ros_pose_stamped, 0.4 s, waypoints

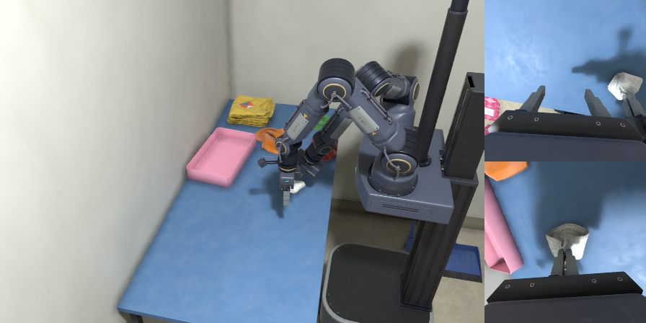R 405 17 65, 43 -11 -90, -87 21 -44, 4. L 406 212 140, 0 0 -100, 18 -98 0, 78. Base. Camera 206 1350 1159, 24 -76 -60, -96 -28 -3
right_pose: {position: {x: 0.4048, y: 0.0171, z: 0.0648}, orientation: {x: -0.601, y: 0.766, z: -0.180, w: 0.141}}
right_gripper: {position: 0.0035}
left_pose: {position: {x: 0.4055, y: 0.2120, z: 0.1398}, orientation: {x: 0.996, y: 0.090, z: 0.000, w: 0.001}}
left_gripper: {position: 0.0782}
base: {forward: 0.0000, left: 0.0000, turn_left: 0.000}

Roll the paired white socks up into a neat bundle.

right_pose: {position: {x: 0.3969, y: 0.0186, z: 0.0411}, orientation: {x: -0.591, y: 0.767, z: -0.197, w: 0.152}}
right_gripper: {position: 0.0010}
left_pose: {position: {x: 0.4056, y: 0.2119, z: 0.1397}, orientation: {x: 0.996, y: 0.090, z: 0.000, w: 0.001}}
